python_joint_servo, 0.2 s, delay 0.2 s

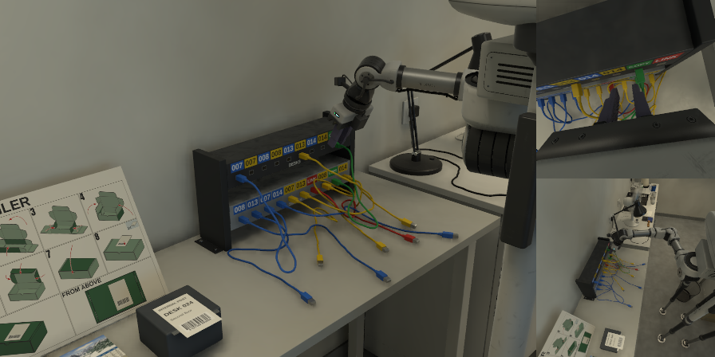R joints 77 88 -86 103 -104 69 -153, 802 -220 970, 48 -1 -88, 0 -100 1, 24. Torso joints 668. Camera -183 848 1457, 71 -60 -38, -65 -76 -3
arm.servo_j([1.344, 1.538, -1.499, 1.795, -1.821, 1.199, -2.664])
arm.gripper.move(0.024)
torso.move(0.668)

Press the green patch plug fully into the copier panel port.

arm.servo_j([1.464, 1.403, -1.576, 1.960, -2.110, 1.008, -2.553])
torso.move(0.664)
